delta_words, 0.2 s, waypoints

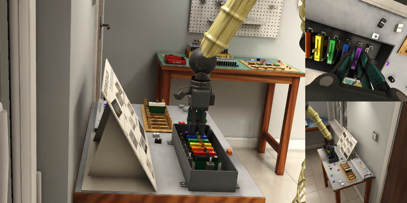R 172 458 1284, 0 100 0, -8 0 100, 20. Camera 517, 2 28 96, 100 -7 0

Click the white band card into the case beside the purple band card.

R left 1 up 24 away 1 tipaway 0
